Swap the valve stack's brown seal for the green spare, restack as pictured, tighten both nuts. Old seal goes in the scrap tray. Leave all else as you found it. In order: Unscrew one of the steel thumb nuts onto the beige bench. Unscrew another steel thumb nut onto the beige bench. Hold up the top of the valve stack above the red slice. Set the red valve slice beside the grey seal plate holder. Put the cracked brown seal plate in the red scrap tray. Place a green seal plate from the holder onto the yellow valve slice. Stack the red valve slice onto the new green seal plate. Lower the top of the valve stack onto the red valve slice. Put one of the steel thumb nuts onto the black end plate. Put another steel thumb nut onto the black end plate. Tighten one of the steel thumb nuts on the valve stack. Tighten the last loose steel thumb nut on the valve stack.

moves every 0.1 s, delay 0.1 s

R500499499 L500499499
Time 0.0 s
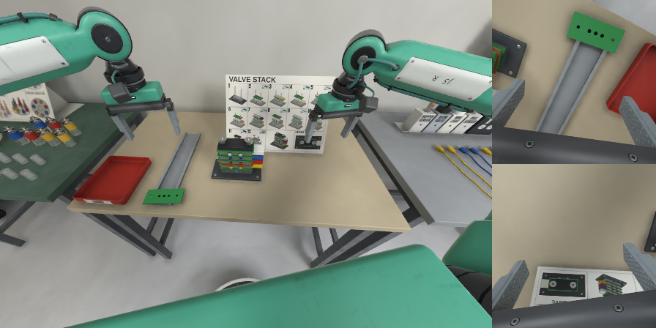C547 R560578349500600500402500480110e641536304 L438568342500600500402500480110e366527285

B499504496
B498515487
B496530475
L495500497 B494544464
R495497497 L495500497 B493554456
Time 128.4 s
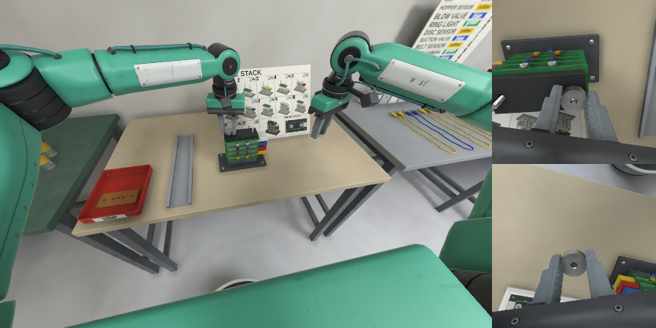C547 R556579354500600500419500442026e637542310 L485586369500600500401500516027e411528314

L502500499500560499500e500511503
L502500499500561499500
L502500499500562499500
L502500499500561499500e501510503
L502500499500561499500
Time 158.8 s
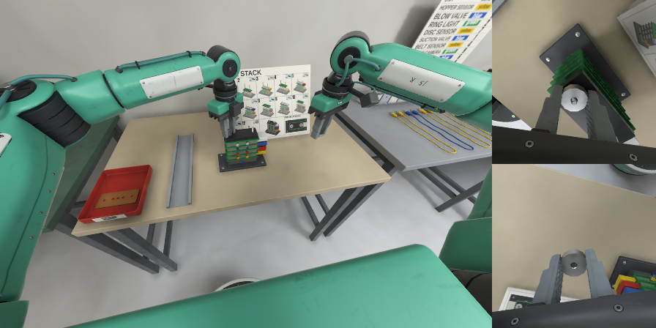C547 R556579355500600500419500442026e636542310 L485588369500600499561501579026e409539317

L500499499501533500500
L500499499500549500500e501505501
L500499500500555500500
L501499500500557500500e503506502
L501499499500556500500
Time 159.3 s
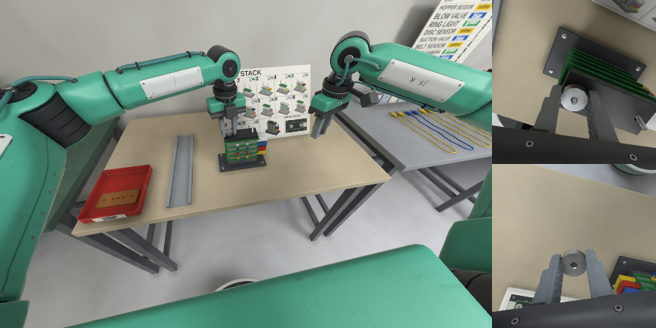C547 R556579355500600500419500442026e637542310 L485588369499600500595501532028e409540317

L501499499500544499500
L502499499500524499500
hold
hold
L502499498500502500522
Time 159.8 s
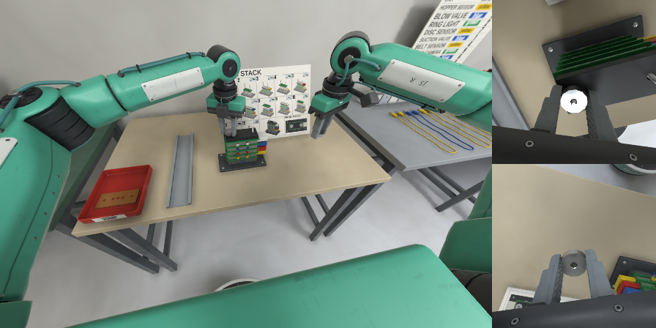C547 R556579355500600500419500442026e637542310 L485588369499600500597500474028e409542317

hold
hold
L499499499
R497498499
R492498501500499500500
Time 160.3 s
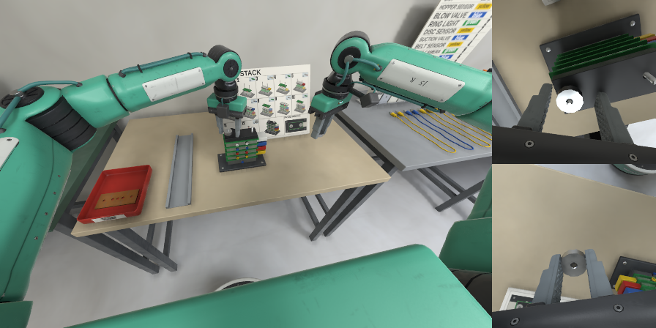C547 R556579355500600500419500442026e636542310 L485588369499600500596501472050e409542317

R484498504500497500500 L499498499e500497499
R470498509500495500500 L499490499
R457497514500493500500e467490530 L498480498500500499530
R450496517501492500500e460489533 L493472494
R448496517501491500500e457491532 L485470488
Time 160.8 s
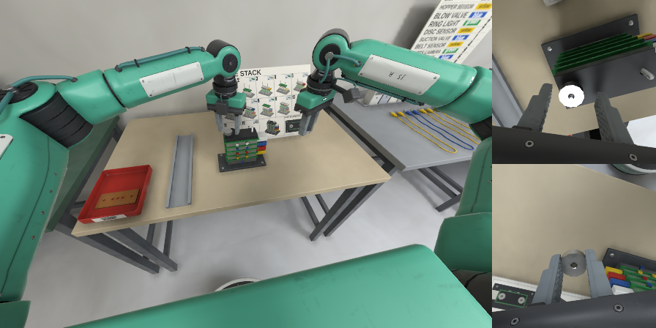C547 R544578359500600500423500436026e627539319 L485583369500600500596500472058e409539317

R447496517500491500500e453493531 L473476479
R447497517500491500500 L462486471
R448497517501491501500 L456491467
R452498515501492501500 L455493465e455499476
R465502511501494500500 L455494465e454500472
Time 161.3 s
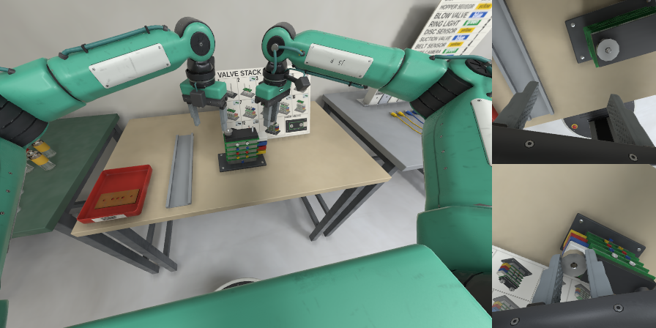C547 R517577368500600499434500424026e603535334 L470573358500600500596500472080e393535309

R478505507501496500500 L454494465e456502470
R489506503 L454495464e457504467
R497504500 L455495465e460503465
R501502499 L460495468
R501500499 L465495473
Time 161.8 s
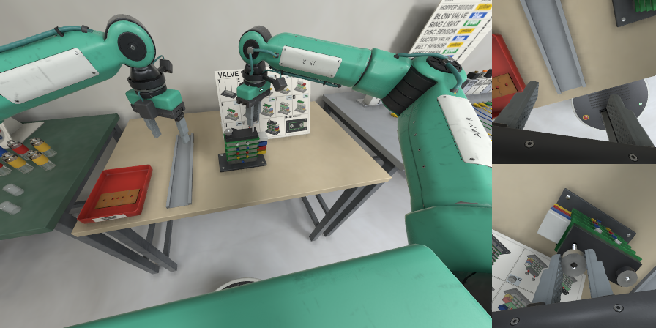C547 R506579372500600500439500420026e593535339 L447571340501600500596500472080e370535292

L475497480
L485498487
L494499494
L499499498500500501500
hold
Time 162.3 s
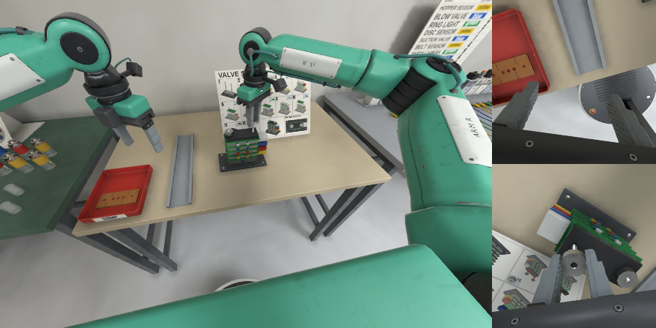C547 R506580373500600500439500421026e593536339 L435570331501600500596499472080e360537281

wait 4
L501499499
hold
hold
L501500499
hold
R501500499500499500500
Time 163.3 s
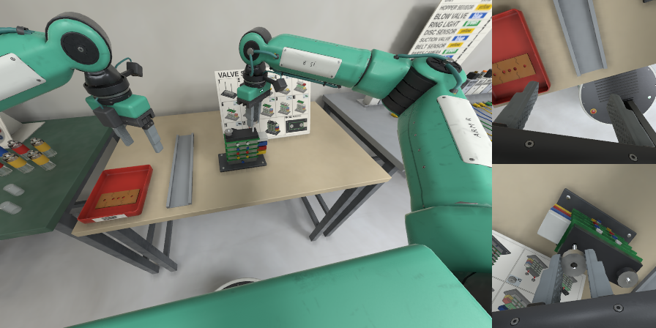C547 R506579373500600500439500421026e593536339 L435570331500600500596500472080e360537282

R501501498500497500500
R500503498500496500500
R500504498500496500500
R500506498500497500500
R501507499
